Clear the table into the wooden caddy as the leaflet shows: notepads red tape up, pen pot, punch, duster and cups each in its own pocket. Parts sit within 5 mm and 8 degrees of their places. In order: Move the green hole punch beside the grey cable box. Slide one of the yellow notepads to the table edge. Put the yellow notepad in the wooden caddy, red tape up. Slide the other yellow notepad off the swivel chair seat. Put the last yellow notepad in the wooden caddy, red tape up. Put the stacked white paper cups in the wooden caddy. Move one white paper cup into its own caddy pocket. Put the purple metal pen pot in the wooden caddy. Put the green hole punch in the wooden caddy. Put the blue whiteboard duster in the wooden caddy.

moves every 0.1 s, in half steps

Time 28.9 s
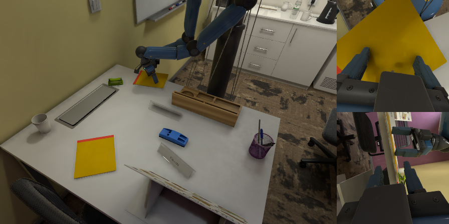C544 R475709588494500400500400500045e541663628 L479707550529594517549500413094e541642538

L518518504501540498500
L521518504501552498500
L519518503501546498500
L515518501501532498500
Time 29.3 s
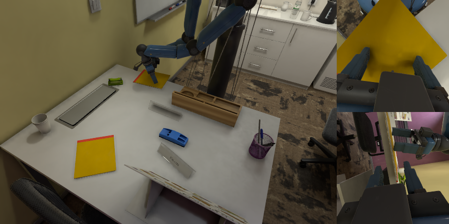C544 R475709589494500400500400500045e541663628 L481707551532594507522500402094e541642541

L512518499499518497500
hold
hold
L511518505
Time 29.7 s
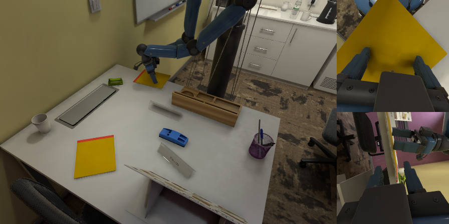C544 R475709588494500400500400500045e541663628 L482707551532595506518500402094e542642541

L513518509
L515518514
L517518515
hold
